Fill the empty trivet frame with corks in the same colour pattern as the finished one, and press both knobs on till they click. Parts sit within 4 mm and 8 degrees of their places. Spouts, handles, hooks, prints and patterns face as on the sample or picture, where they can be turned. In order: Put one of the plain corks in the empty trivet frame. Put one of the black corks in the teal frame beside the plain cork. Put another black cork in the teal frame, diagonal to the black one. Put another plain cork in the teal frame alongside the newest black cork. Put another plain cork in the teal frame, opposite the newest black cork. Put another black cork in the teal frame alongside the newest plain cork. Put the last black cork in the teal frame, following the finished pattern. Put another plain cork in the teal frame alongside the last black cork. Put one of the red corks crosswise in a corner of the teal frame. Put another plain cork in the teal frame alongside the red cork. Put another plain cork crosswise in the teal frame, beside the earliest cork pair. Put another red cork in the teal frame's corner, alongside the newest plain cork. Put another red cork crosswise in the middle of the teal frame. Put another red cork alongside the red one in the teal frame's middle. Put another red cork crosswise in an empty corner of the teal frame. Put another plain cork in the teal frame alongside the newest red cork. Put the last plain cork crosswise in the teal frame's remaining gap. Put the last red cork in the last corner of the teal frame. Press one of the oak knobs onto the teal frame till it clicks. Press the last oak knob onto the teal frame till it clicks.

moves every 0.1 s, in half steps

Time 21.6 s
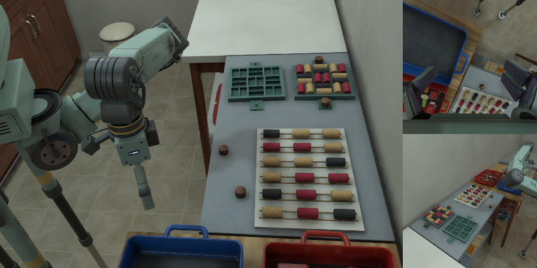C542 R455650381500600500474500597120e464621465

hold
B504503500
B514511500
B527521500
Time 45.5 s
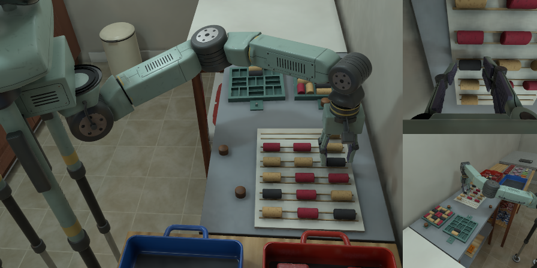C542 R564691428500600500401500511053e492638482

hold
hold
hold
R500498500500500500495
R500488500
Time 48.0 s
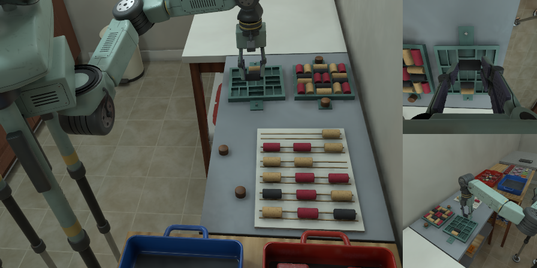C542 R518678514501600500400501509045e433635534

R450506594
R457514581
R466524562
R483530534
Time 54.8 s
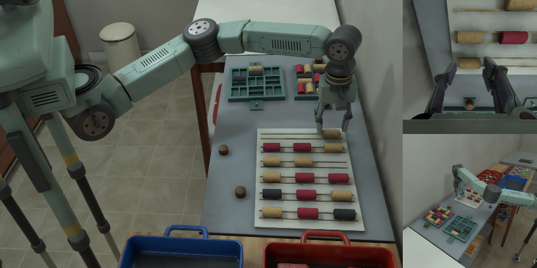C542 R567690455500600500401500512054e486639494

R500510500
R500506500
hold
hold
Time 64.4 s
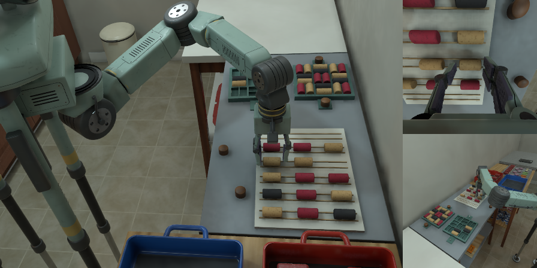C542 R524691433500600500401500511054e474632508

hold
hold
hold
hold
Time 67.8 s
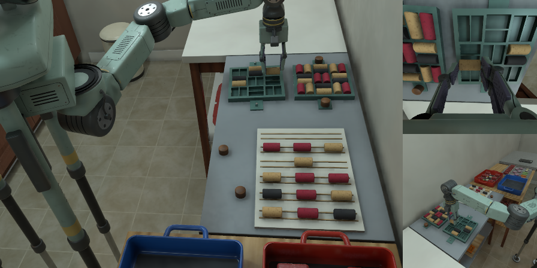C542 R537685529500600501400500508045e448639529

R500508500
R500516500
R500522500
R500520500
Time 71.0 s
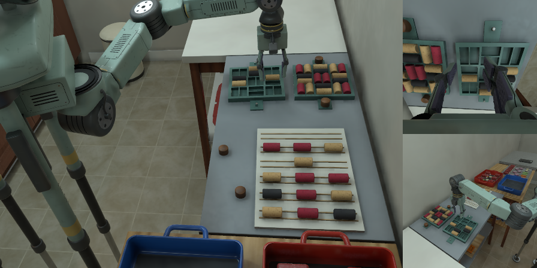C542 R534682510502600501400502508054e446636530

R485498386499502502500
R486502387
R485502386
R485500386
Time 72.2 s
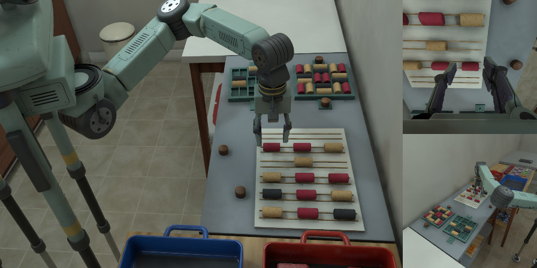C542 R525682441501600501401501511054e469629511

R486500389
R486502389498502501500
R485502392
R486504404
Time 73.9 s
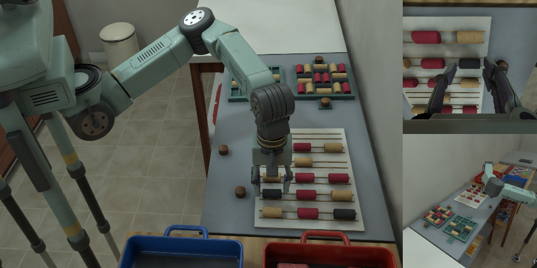C542 R521690406500600500401500512054e485630490

R502510499
hold
hold
hold
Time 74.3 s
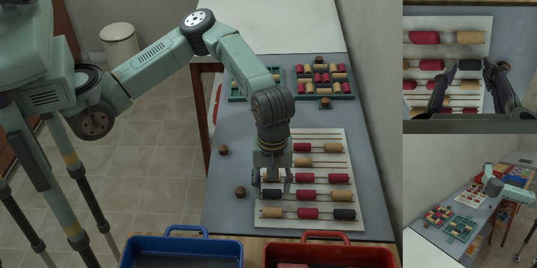C542 R521691406500600500401500512054e486630490

R500500500500500500487
hold
hold
hold
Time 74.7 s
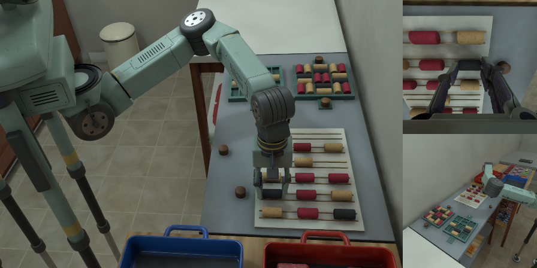C542 R521691406500600500401500512045e486630490

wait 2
R500492500500500500495
R500480500
R500460508
R502444522
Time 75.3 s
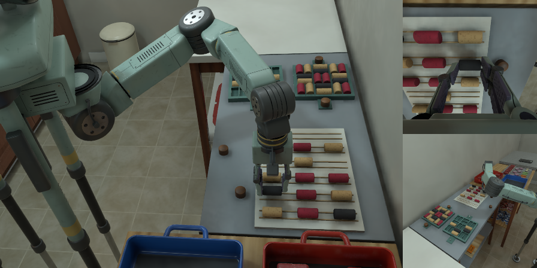C542 R521687407501600500401501512045e485628490

R506444550
R511460580
R513480602501498502500
R515492608
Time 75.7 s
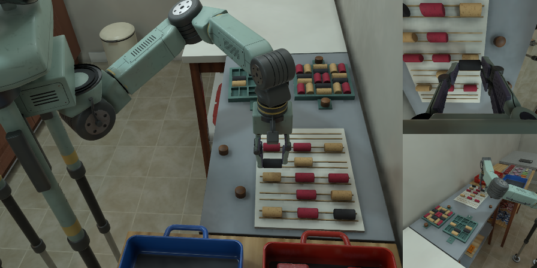C542 R523678422500600500401500512045e477626500

R516498610
R516500610502498499500
R515500608
R513500609
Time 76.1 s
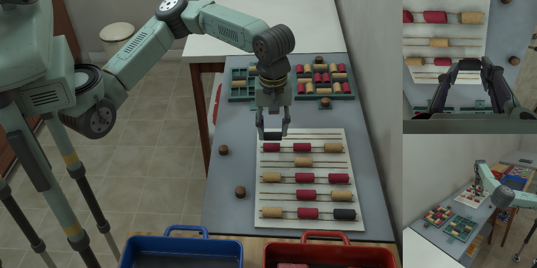C542 R526678445500600500401500511045e467628513

R514500611
R516500612500498500500
R516500610
R516500610
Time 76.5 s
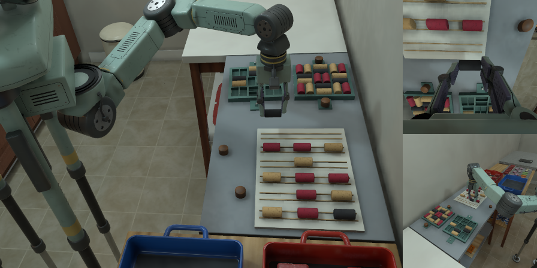C542 R529678469500600499400500510045e457631522

R516500612
R515500608502498499500
R514500611
R514500613
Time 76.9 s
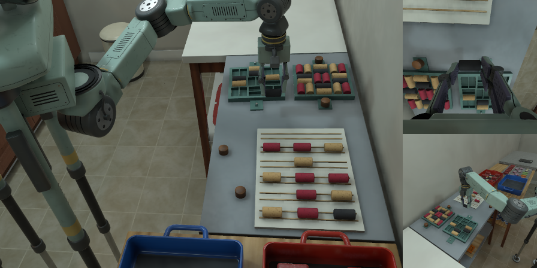C542 R533678492500600500400500509045e451634526

R516502612
R516504610502498499500
R512510599
R511520580
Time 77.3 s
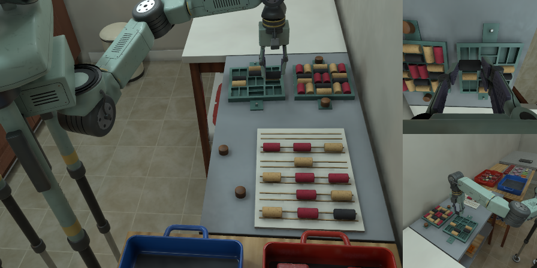C542 R535679515500600500400500508045e448636528

R509528554
R505530524
R502524506
R500512500
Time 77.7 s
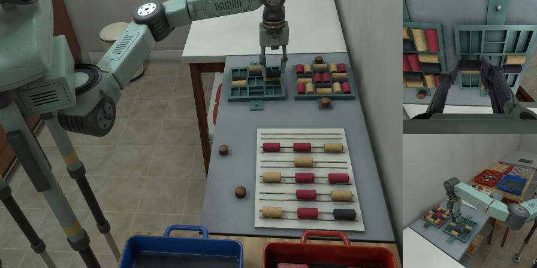C542 R537684522500600500400500508045e448639529

R500506500
hold
hold
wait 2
R499508498
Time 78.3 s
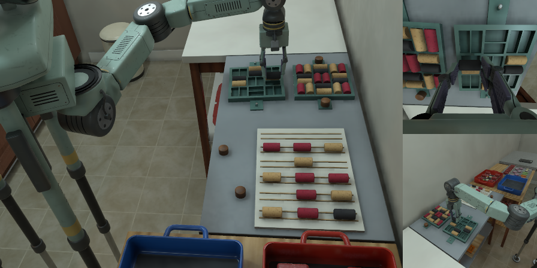C542 R537685522500600500400500508045e448639529

R498516499
R498522499
R498522499
R500518500
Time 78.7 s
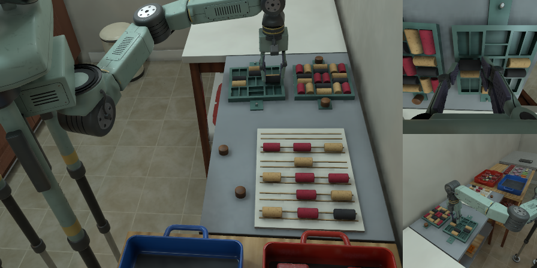C542 R536689522500600500400500508045e447641530

R500512500500500500510
R500508500500500500507
hold
hold
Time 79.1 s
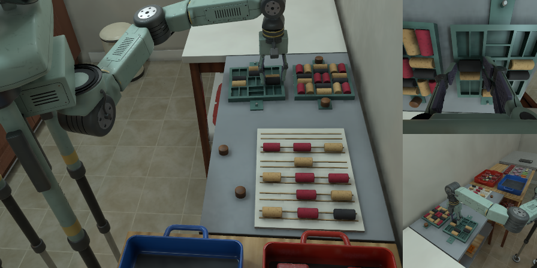C542 R536691522500600500400500508052e447642530

R500496500
R500486500
R500474500500500500477
R500478500
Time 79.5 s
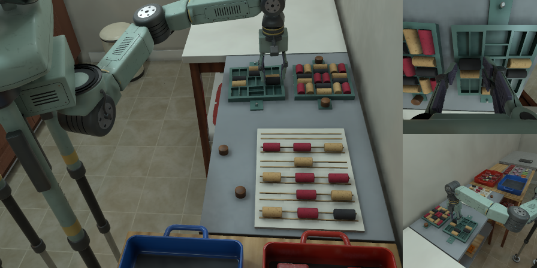C542 R536688522500600500400500508049e447640530

R502490499
R500502500499500498500
R500504500499500496500
R498506501
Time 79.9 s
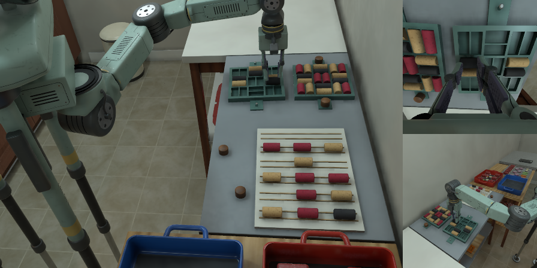C542 R536687522502600500400502508029e446640530

R500510500
R500516500
R500518500
R500524500
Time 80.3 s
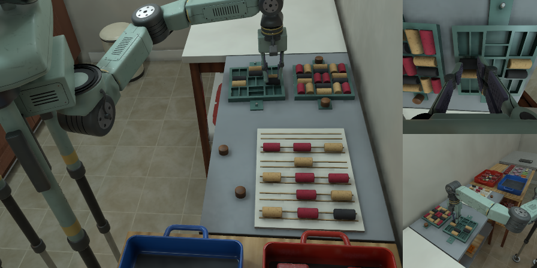C542 R536689522502600500400502508029e446641531

R500526500
R500522500
hold
hold
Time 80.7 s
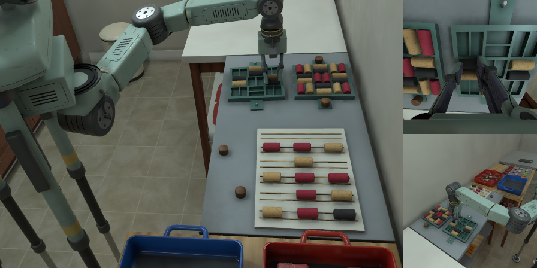C542 R536690522502600500400502508029e446642531

R500498500
R501478496500500500525
R505458476
R508450450500500500500
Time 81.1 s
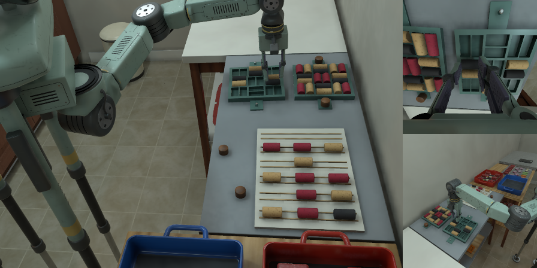C542 R537685518502600500400502508038e446640530

R514464419
R517484401
R519496388
R519500386500502500500
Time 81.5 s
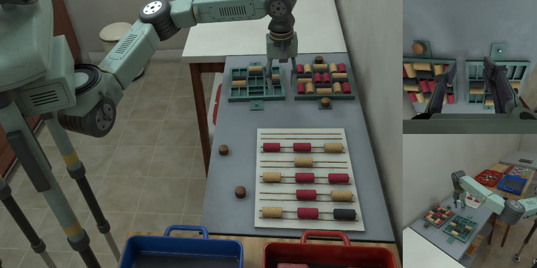C542 R540682497502600500400502508054e453636526

R519500388
R520500390
R521500386
R519500388499502502500
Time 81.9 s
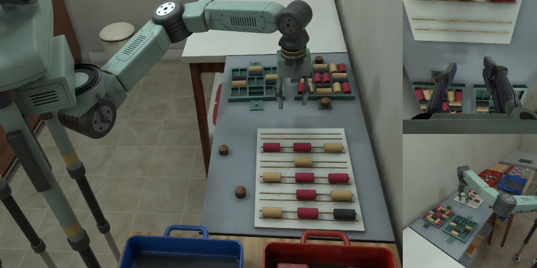C542 R544682473502600501400502509054e464634518

R519500386
R518502391
R518500391
R519500386
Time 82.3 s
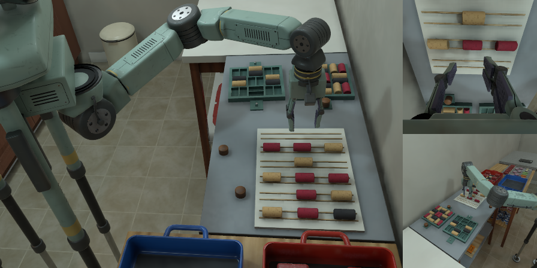C542 R548682450501600500400501510054e476633506

R519500388
R521500387
R520500390500502500500
R519500386
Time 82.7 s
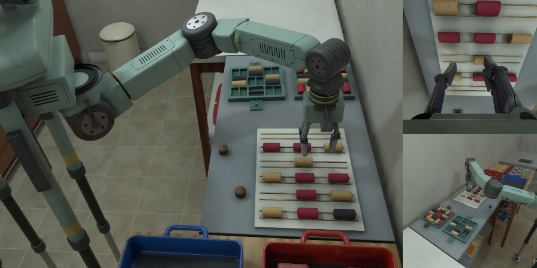C542 R552682429500600500401500510054e486633490

R519500386
R519500388
R519502386
R518504391499502498500
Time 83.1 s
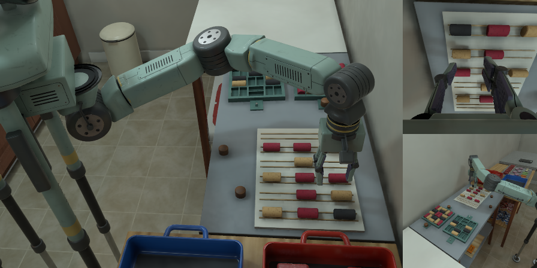C542 R557682402500600501401500511054e494633470

R516506404
R513508423
R509514454
R504520478
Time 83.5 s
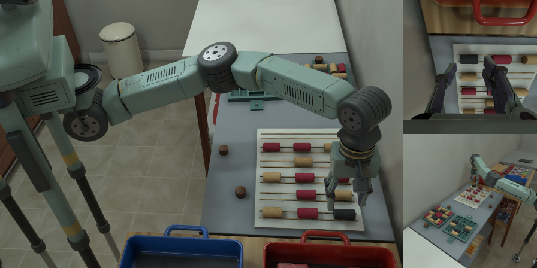C542 R559684388500600501401500512054e497635453

R503518495
R502510499
hold
hold
hold
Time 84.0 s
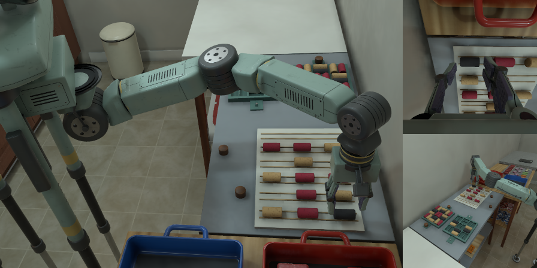C542 R559686388501600500401501512054e497636453

R500508500
R501516502501502502500
R501522502
R500520500
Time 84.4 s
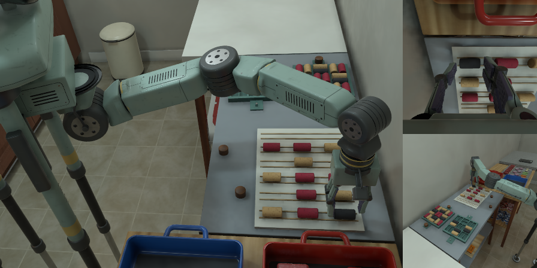C542 R559689388500600501401500513054e497638453

R500514500
R500510500
hold
hold
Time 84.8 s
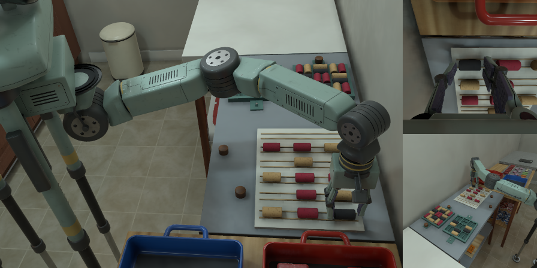C542 R559691388500600501401500512054e498639453

R500500500500500500487
hold
hold
hold
